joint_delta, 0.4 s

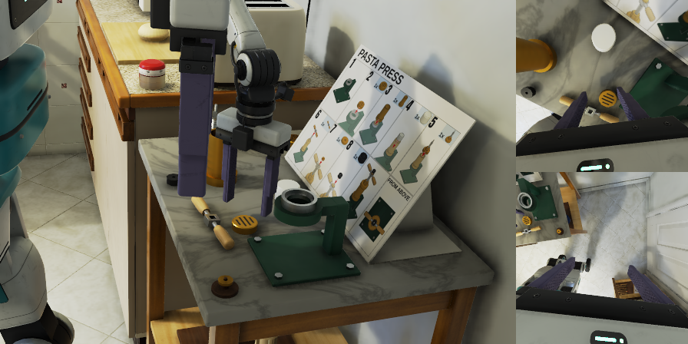R joints -15 130 25 105 -51 85 -152, 393 -344 372, 0 0 -100, 0 -100 0, 128. L joints 94 25 -124 90 -85 58 -61, 474 138 42, 0 0 -100, 84 -55 0, 72. Torso joints 386. Base. Camera 416 -943 658, 6 89 -45, 100 -3 8

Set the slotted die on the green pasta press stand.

L493491511496495507215500 B500500500
